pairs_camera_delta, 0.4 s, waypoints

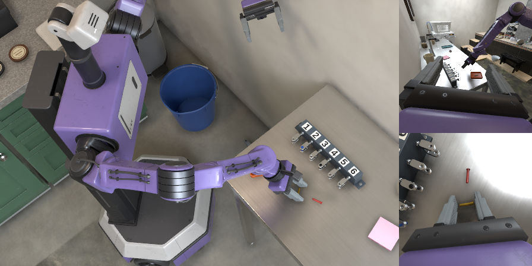R 316 183 1779, 66 50 57, -31 86 -39, 39. L 201 -311 1737, 17 89 -41, -94 27 21, 94. Camera 2558, -14 -46 -88

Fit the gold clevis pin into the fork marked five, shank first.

R: position x=-2 y=-3 z=-6 rotation rx=-0.2 ry=-1.4 rz=-1.6 grip=+5 | L: position x=+0 y=+0 z=+0
